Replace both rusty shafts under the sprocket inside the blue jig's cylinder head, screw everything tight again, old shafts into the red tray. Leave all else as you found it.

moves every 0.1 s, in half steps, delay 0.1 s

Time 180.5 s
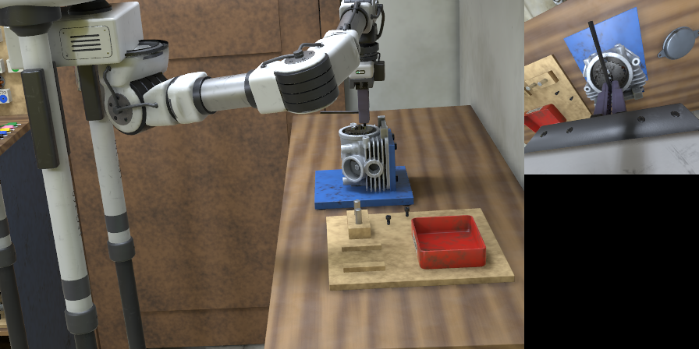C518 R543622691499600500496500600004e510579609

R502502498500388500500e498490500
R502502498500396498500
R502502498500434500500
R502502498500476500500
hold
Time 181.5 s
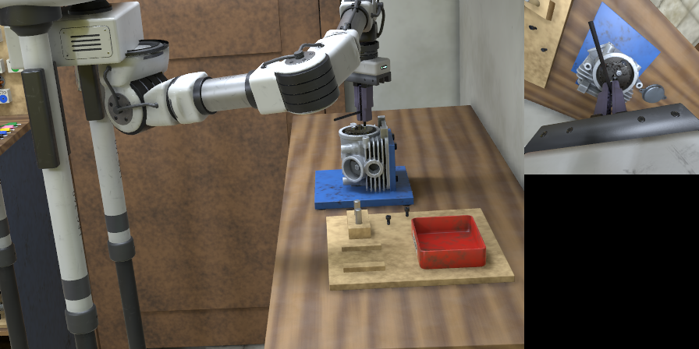C518 R543620691499600500436500577004e510578609

R500498500500614500500
R500500500500618500500e494472501
R500500500500618500500
R500500500500618500500e492470500
R500500500500616500500
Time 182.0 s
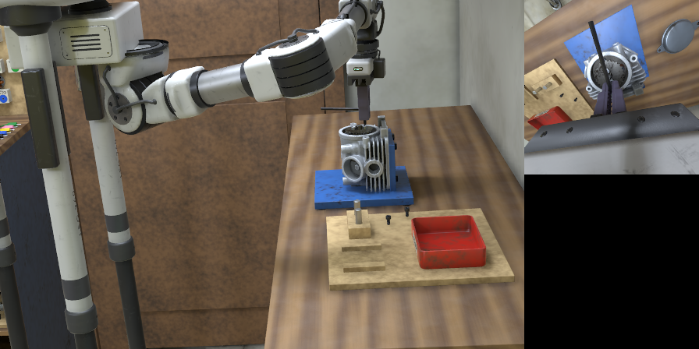C518 R543620691499600500536500593004e509571609

R500500500498616500500e491468502
R500500500500618500500
R500500500500618500500e489464504
R500500500500618500500e496486501
R500498500500618500500
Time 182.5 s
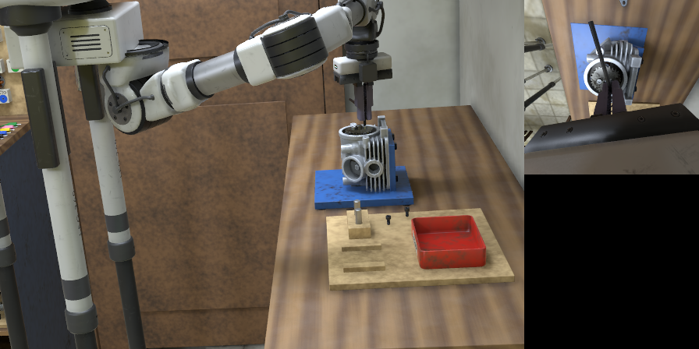C518 R543620691500600500600500510004e506563610

R500500500500618500500e500502500
R500500500500618500500e502506500
R500500502500616500500
R500500500500616500500e502502500
R500500500500618500500
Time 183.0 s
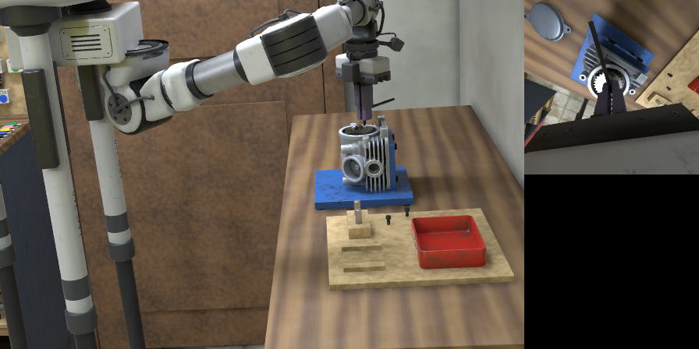C518 R543620691500600500545500411004e506563610

R500500500500618500500e500504498
R498500500498618500500e502504500
R500500500500618500500
R500500500500618500500e500500500
R500500500500618500500
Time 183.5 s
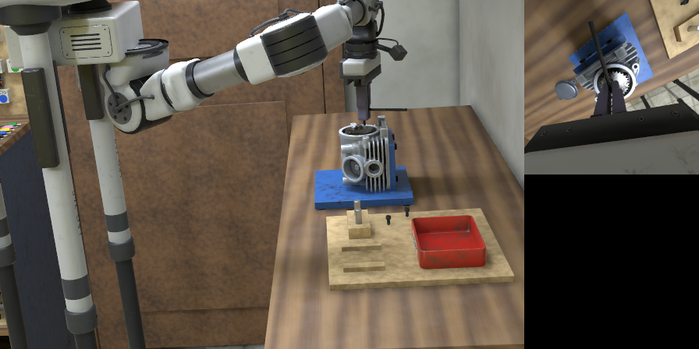C518 R543620691499600500449500414004e506562610

R500500500500618500500
R500500500498610500500e500502500
R500502500500568500500
R500506500500524500500
R500506500
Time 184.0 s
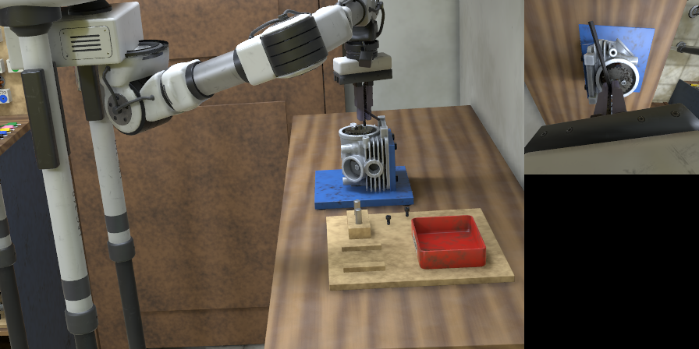C518 R543621691499600500402499482004e506563610

R498508500
R500508500500500500500
R500504500
hold
hold
R500502500500450500500
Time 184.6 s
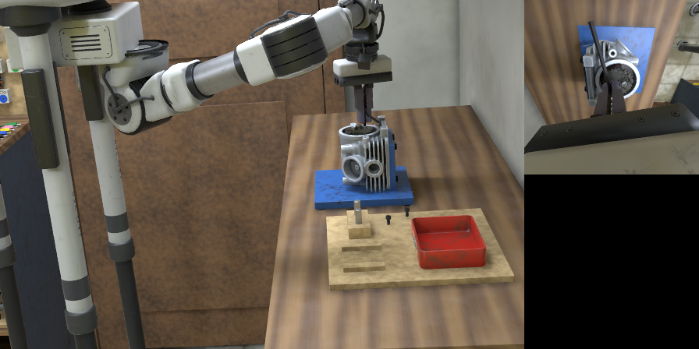C518 R543621691499600500402499482004e506563610

R500502500500400500500
R500502500500382500500e509532496
R500502500500382500500
R502502498500380502500e508528500
R502502498500380502500
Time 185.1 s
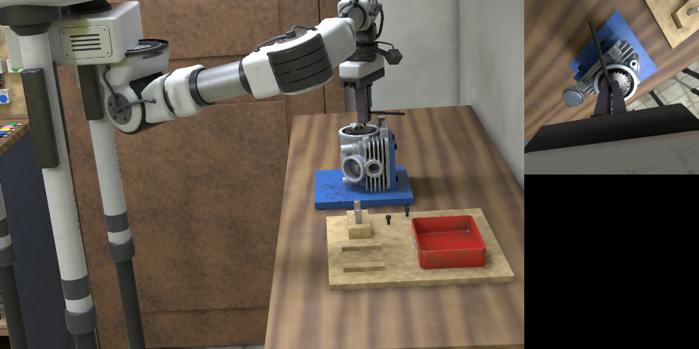C518 R543621691500600500454500411004e508570609

R500502498500380500500
R500502498500380500500e506524501
R500502498500382500500
R502502498500382500500e505520503
R502502498500380500500e502502502
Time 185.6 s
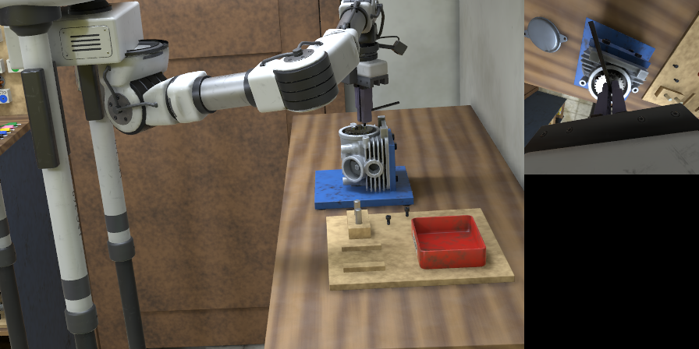C518 R543621691500600500559500419004e510577609

R502502498500380500500e498490500
R500502498498380500500e500498500
R500502498498382500500
R500502498500382500500e498494500
R500502498500380500500e495482497
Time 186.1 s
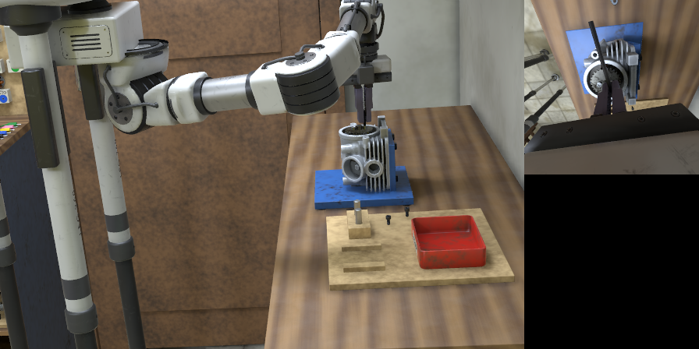C518 R543621691499600500596501528004e510578610

R502502498500380500500
R502502498500382500500e504518501
R502502498500382500500e498496498
R500502498500382498500e496484499
R502502498500380498500
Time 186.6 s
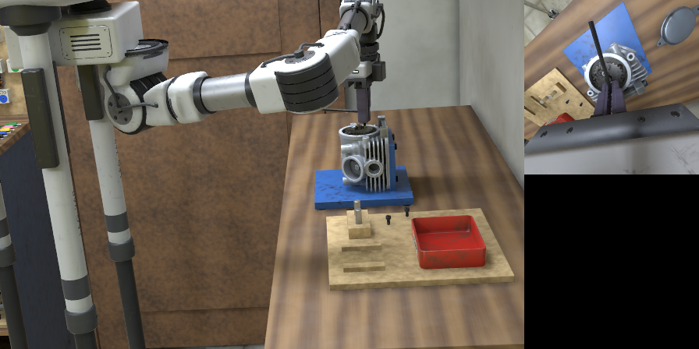C518 R543621691500600500518500598004e510577609

R502502498500380500500e503512503
R502502498500382500500e498490500
R502500498500390500500e497488497
R502494498500430500500
R502490498500482500500
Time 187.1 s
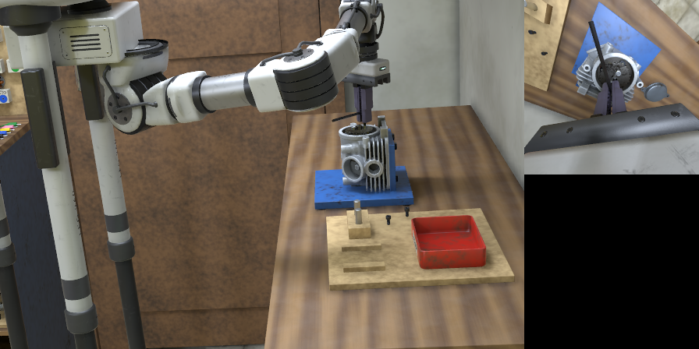C518 R543621691499600500429499571004e510577609

R500490500498546498500e496480499
R500494500498594500500e494468501
R500500500500614500500
R500500500500616500500e492474498
R500500500500616500500
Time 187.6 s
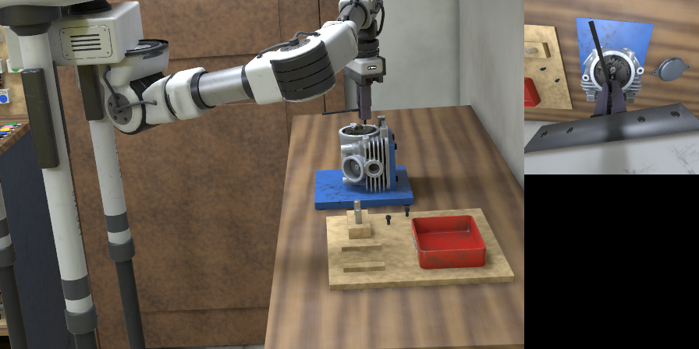C518 R543620691499600500499500600004e509571609

R500498502500618500500e492470500
R500500500500618500500e494482499
R500500500500618500500
R500500500500618500500e493476503
R500500500500618500500
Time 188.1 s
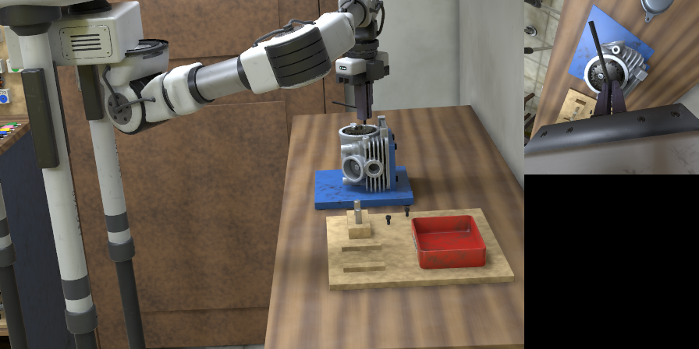C518 R543620691499600500589501546004e507565610

R500500500500618500500
R500500500500618500500e499494504
R500500500500616500500
R500500500500616500500e502504500
R500500500498618500500
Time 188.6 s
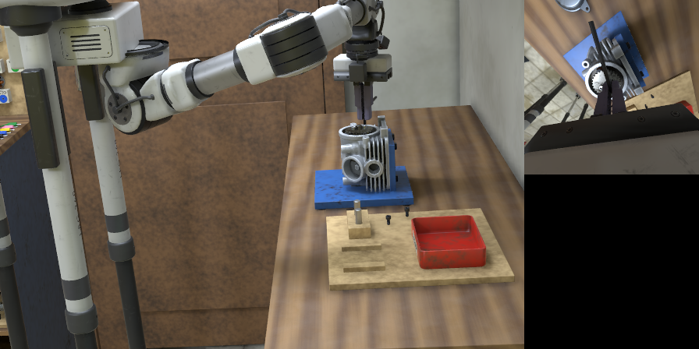C518 R543620691500600500587500451004e506562610

R500500500500618500500e502504500
R500500500500618500500e500506498
R500500500500618500500
R500500500500618500500e496488501
R500500500500618500500e502508498
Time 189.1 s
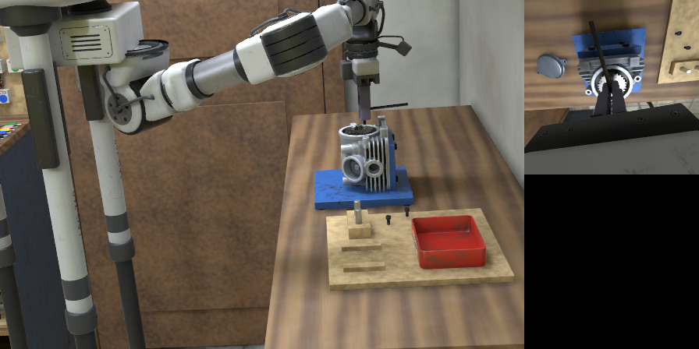C518 R543620691499600500484500401004e506562610

R500500500500618500500
R500500500500616500500e498494500
R498498500498618500500e500504498
R498500500498610500500
R500504500500568500500
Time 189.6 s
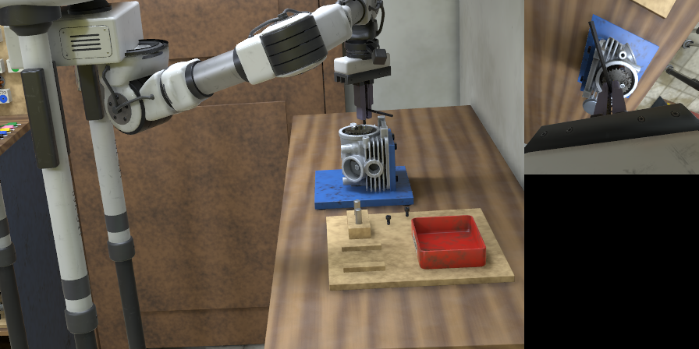C518 R543620691499600500406499467004e506562610

R500504500500524500500
R500506500500504500500
R500508500
R500506500
hold
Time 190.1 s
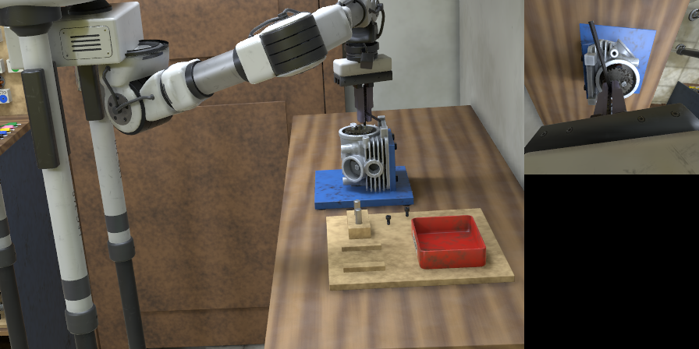C518 R543621691499600500403499478004e506562610

R500502500
hold
R500502500500492500500
R500502500500452500500
R500502500500408500500e507524495
R500502498500386500500
R500502498500382500500e509532498
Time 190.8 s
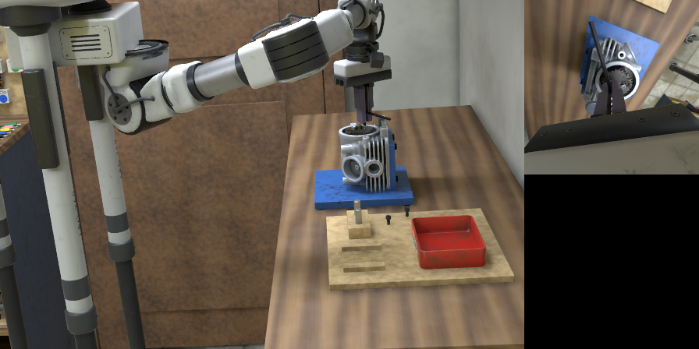C518 R543621691500600500422500437004e507567609

R502502498500382500500
R502502500500382502500e508528500
R502502498500382500500
R502502498500382500500e506526499
R502502498500382500500
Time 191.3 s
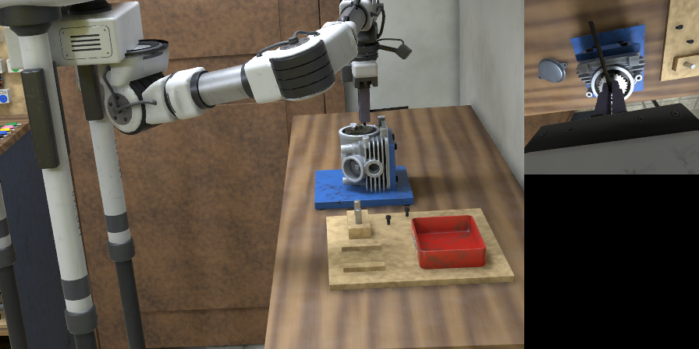C518 R543621691499600500511500401004e509573609

R502502498500382500500e506524501
R502502498500382500500
R502502498500382498500e500500500
R502502498500382498500e496484499
R502502498500382498500
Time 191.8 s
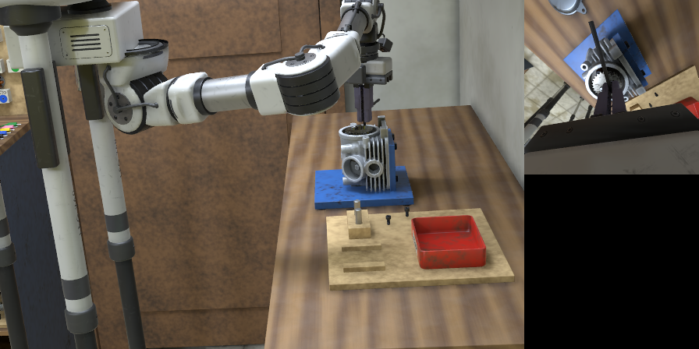C518 R543621691499600500597501475004e510577609

R502502498498382500500e503512503
R500502498498382500500e498488500
R500502498500382498500e496482499
R502502498500382500500
R502502498500382500500e503514503
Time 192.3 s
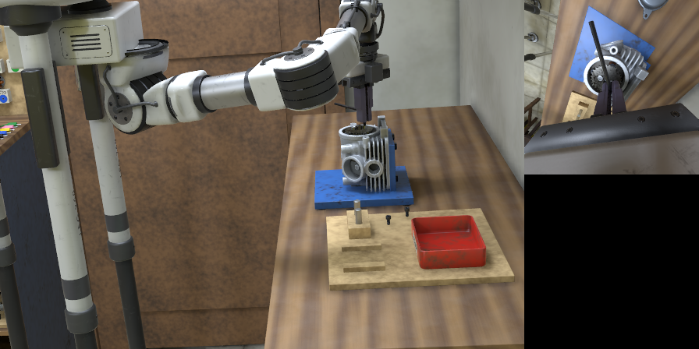C518 R543621691500600500566500575004e510578610

R502502498500384500500e497490497
R502502498500384500500e497490497
R502502498500382500500e500508498
R502502498500382500500
R502500498500390500500e504518501
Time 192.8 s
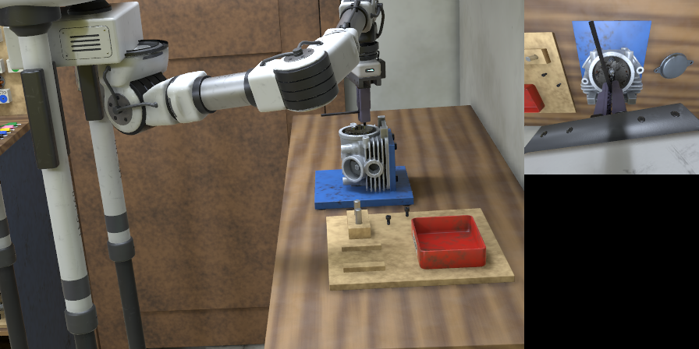C518 R543621691499600500463500593004e511579610

R502494498500432500500
R502490498500484500500
R500490498500544498500e491462496
R500496500500592498500e485442495
R500498502500614500500e488450499
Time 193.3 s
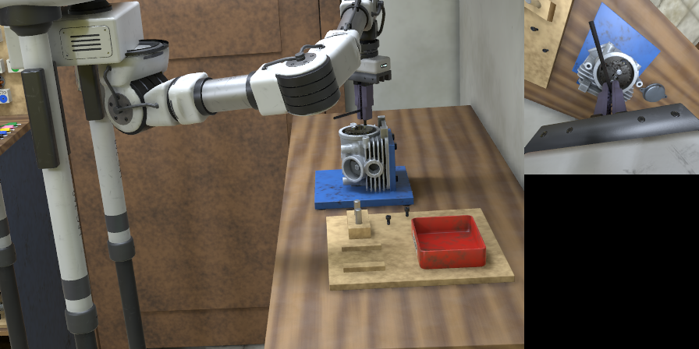C518 R543620691499600500440500580004e510577610

R500500502500618500500
R500500500500618500500e492470500
R500500500500618500500e494482499
R500498500500618500500
R500500500500616500500e493478503
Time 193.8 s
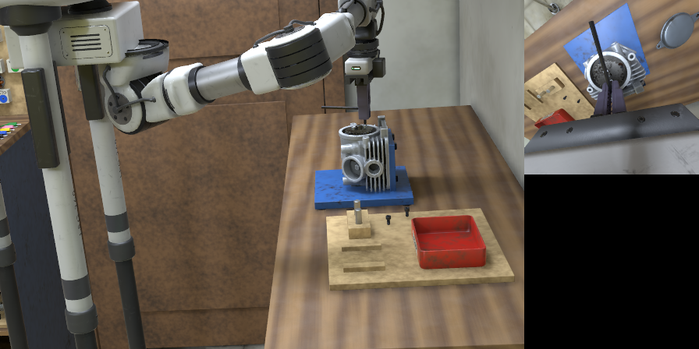C518 R543620691500600500553500585004e508567609

R500500500500616500500
R500500500500618500500
R500500500500618500500e500494502
R502500500500618500500
R500500500500618500500e500500500
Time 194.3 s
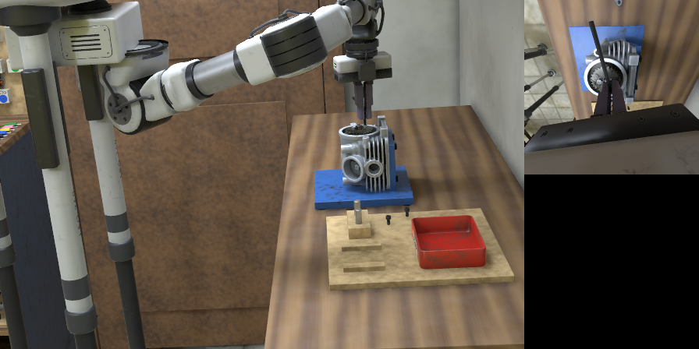C518 R543620691500600500600500492004e506562610

R500500500500618500500
R500500500500618500500e500500500
R500500500500618500500e502506500
R500500500500616500500
R500500500500616500500e498490502
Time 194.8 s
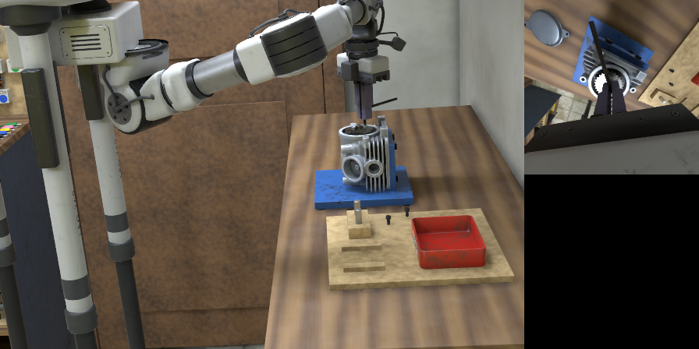C518 R543620691500600500538500407004e506562610

R500498500500618500500e502506498
R500500500500618500500
R500502498500618500500e500502500
R498500498500618500500e502506500
R498500500500618500500
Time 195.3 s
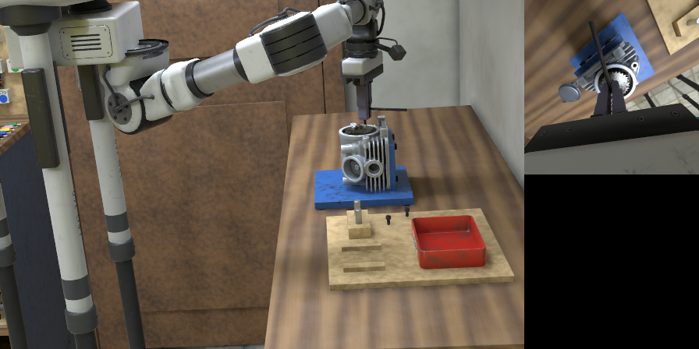C518 R543620691499600500434500424004e506563610

R500500500498610500500
R500502500498568500500
R500504502500524500500
R500506500
R500508500
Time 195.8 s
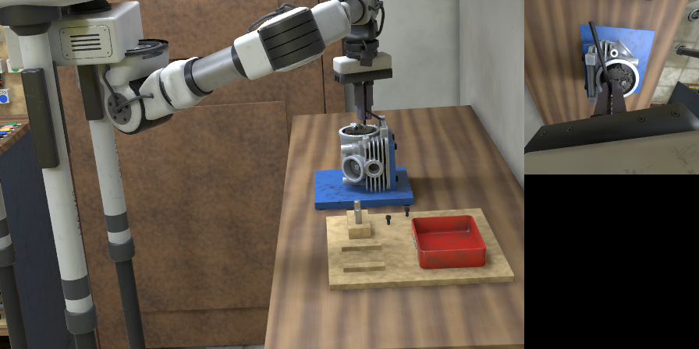C518 R543620691499600500402499478004e506560610

R500506500
hold
hold
R500502500500452500500e503510497
R500502498500402500500
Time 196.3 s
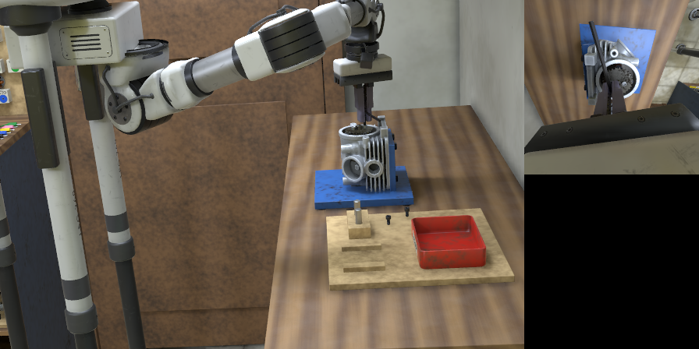C518 R543621691499600500406499465004e506561610

R502502498500384500500e511536496
R502502498500384500500
R502502498500382500500e509530498
R502502498500382500500
R502502498500382500500e508526502
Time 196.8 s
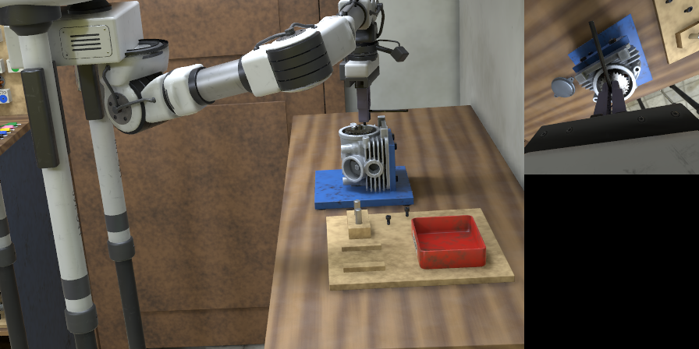C518 R543621691500600500488500401004e509570609

R502502498500382500500
R502502498500382500500e506528499
R502502498500384500500
R502502498500384500500e505520503
R502502498500382498500
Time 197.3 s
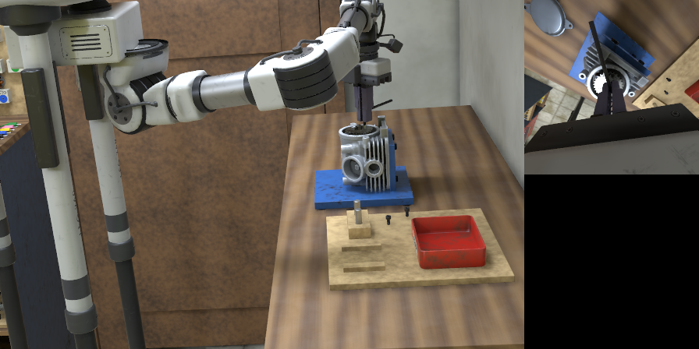C518 R543621691499600500583501444004e510577610

R502502498500382498500e498490500
R502502498498382500500e497484497
R502502498498382500500
R502502498500382500500e503514503
R502502498502384500500e495490495
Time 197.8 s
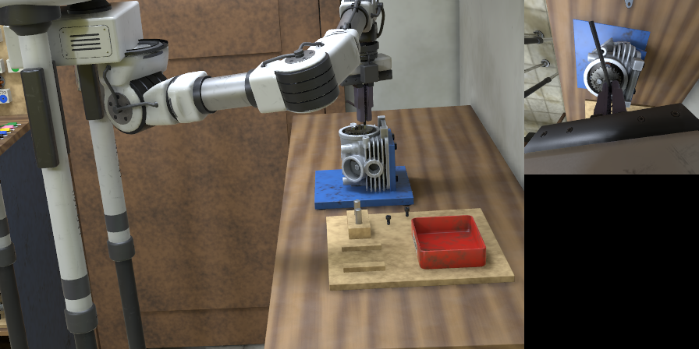C518 R543621691499600500587501549004e511578610

R502502498500384498500e495488495
R502502498500382498500
R502502498500382500500e502508500
R502502498500382500500e496482499
R502502498500382498500
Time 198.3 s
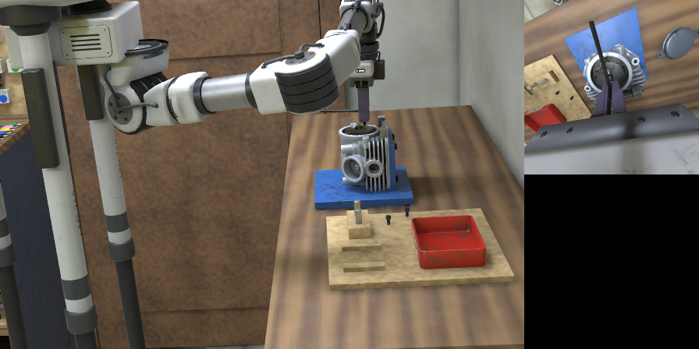C518 R543621691499600500496500600004e510577610

R502502498500384498500e502512500
R502500498500392500500
R502494498500432500500
R502490498500482500500
R502490498500544500500e496480499
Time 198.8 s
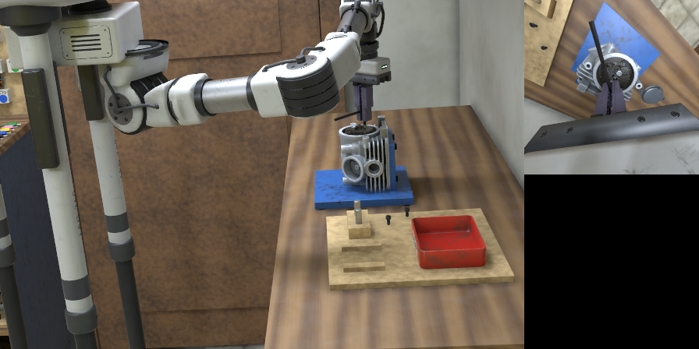C518 R543620691499600500431500572004e511580610

R500496500500594500500e494472499
R500498502500614500500
R500500502500616500500e494474499
R500500500500618500500
R500500500498618500500e492472498
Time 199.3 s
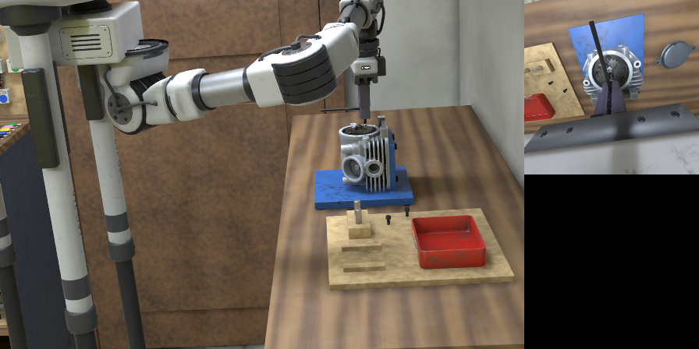C518 R543619691499600500512500599004e510574609

R500500500498618500500e492468500
R500500500500618500500
R500500500500618500500
R500500500500618500500
R500500500500616500500e493478503
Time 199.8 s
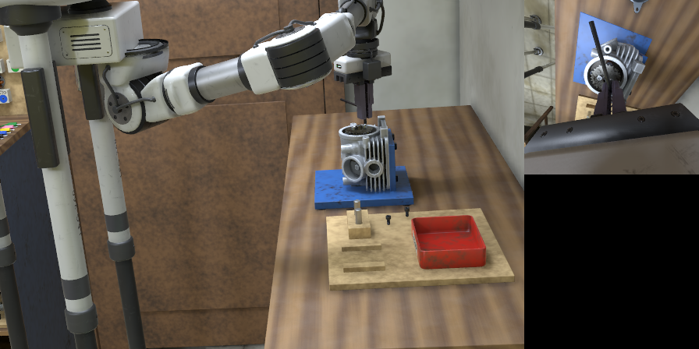C518 R543619691500600500597501523004e508567610

R500500500500616500500e489468502
R500498500500618500500e493480503
R500498500500618500500e498496500
R500500500500618500500
R500500500500618500500e502504500
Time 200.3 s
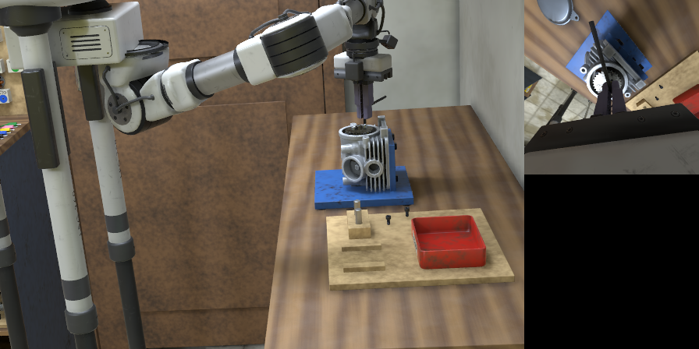C518 R543619691499600500565500424004e506562610

R500500500500618500500
R500500500500618500500e498496500
R500500500498618500500e500500500
R500500500498618500500e502508498
R500500500500616498500
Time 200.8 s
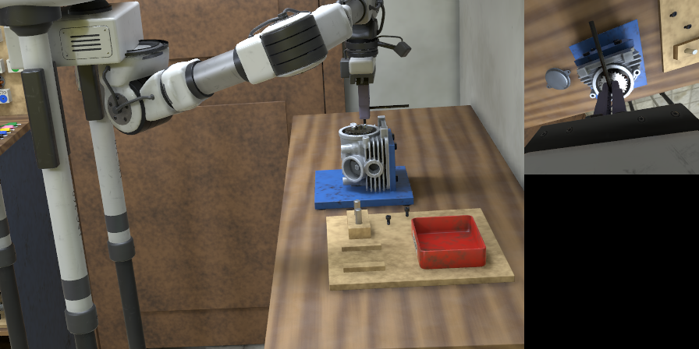C518 R543619691499600499472499404004e506562610

R500500500500616498500e499502496
R498500500500618500500
R500502500500610500500
R500502500500570500500
R500504500
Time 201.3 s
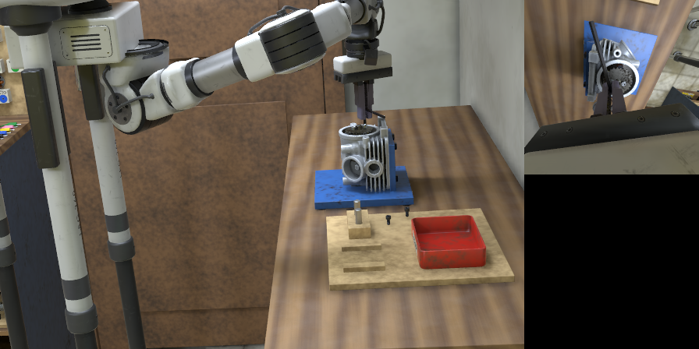C518 R543620691500600500403499475004e506561610

R500508500
R500508500500500500500
R500506500
hold
hold
R500502500500450500500
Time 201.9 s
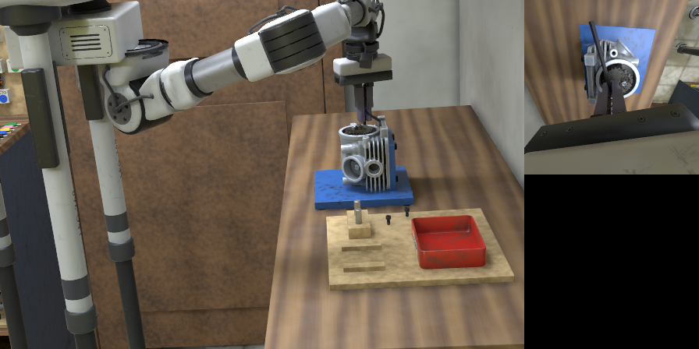C518 R543621691499600500402499479004e506561610

R500502498500402500500e509530496
R502502498500384500500
R502502498500382500500e510530500
R502502498500382500500
R502502498500382500500e508528500
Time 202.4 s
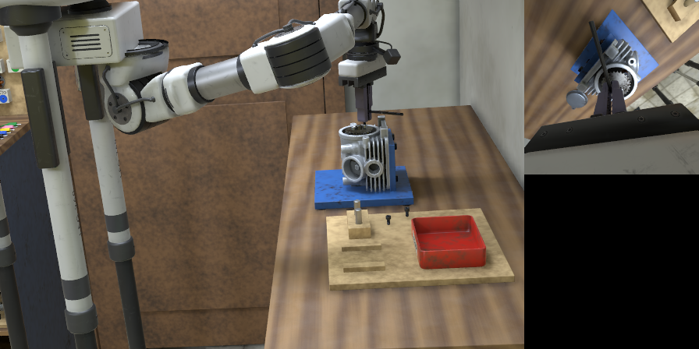C518 R543621691499600500456500410004e508569609

R502502498500380500500
R502502498500380500500e508528502
R502502498500382500500
R502502498500382498500e505520503
R502502498500382498500
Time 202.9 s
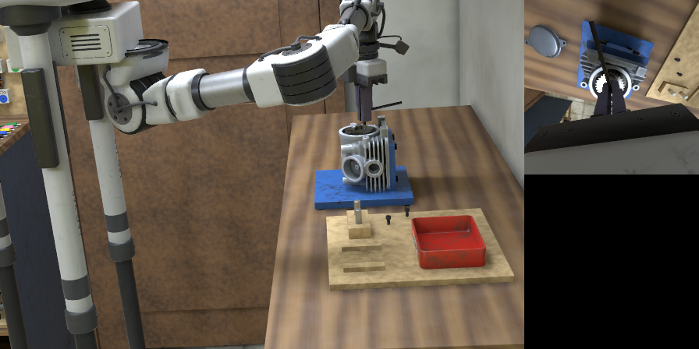C518 R543621691499600500560501420004e510576609

R502502498500382498500e500502500
R502502498498382500500e498488500
R502502498498382500500e500498500
R502502498500380500500
R502502498500380500500e497496495
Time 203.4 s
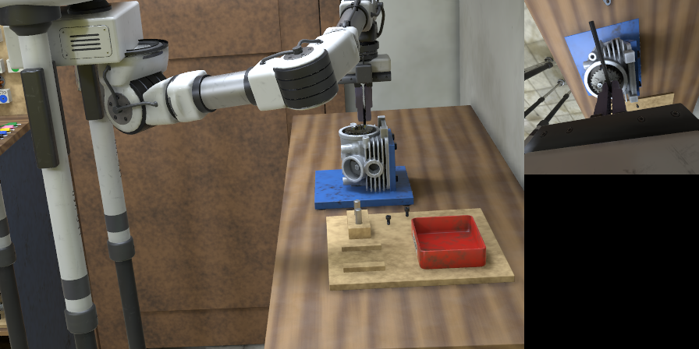C518 R543621691499600500599501517004e511578610

R502502498500382498500e495486495
R502502498500382498500e498500498
R502502498500382500500e502510500
R502502498500382500500e498492500
R502502498500382500500e497490497
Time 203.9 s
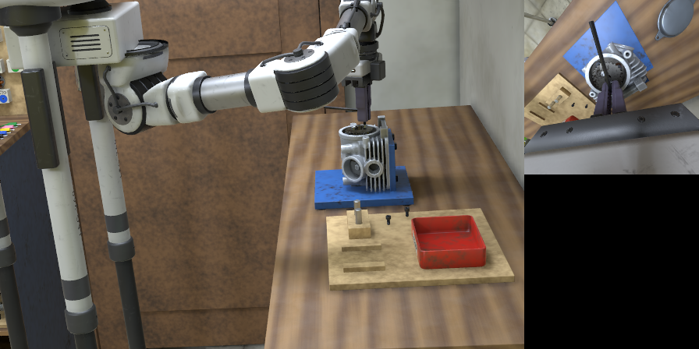C518 R543621691499600500529500596004e510577609

R502502498500382500500
R502502498500382500500e504524499
R502500498500390500500
R502494498500432498500
R502490498500484498500e498490500
